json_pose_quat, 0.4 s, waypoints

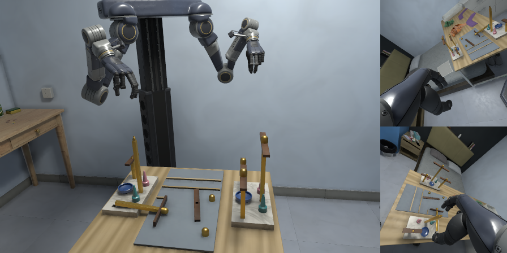R 353 -332 386, 0 -3 -100, 91 41 -1, 68, tips 15 5 125, 24 88 125, 6 88 125, -10 41 66, -21 39 59. L 331 331 391, -1 0 -100, -87 50 1, 37, tips 15 -21 125, 23 -73 125, 6 -72 125, -10 -40 66, -22 -39 59. Base. Camera 1321 -655 605, -80 49 -34, 54 84 -5
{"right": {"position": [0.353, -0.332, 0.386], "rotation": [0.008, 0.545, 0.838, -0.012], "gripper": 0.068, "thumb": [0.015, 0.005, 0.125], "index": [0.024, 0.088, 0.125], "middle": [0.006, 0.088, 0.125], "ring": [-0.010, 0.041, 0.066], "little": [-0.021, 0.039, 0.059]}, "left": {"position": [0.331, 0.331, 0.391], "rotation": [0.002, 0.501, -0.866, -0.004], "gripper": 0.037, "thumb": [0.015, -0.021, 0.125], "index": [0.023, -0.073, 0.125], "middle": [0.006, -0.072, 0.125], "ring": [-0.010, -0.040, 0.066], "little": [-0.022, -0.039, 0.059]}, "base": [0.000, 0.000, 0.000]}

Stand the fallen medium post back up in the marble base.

{"right": {"position": [0.407, -0.344, 0.353], "rotation": [0.039, 0.652, 0.756, -0.037], "gripper": 0.033, "thumb": [0.015, 0.023, 0.125], "index": [0.024, 0.068, 0.125], "middle": [0.006, 0.068, 0.125], "ring": [-0.010, 0.041, 0.065], "little": [-0.022, 0.039, 0.059]}, "left": {"position": [0.332, 0.331, 0.391], "index": [0.023, -0.072, 0.125], "little": [-0.021, -0.039, 0.059]}}
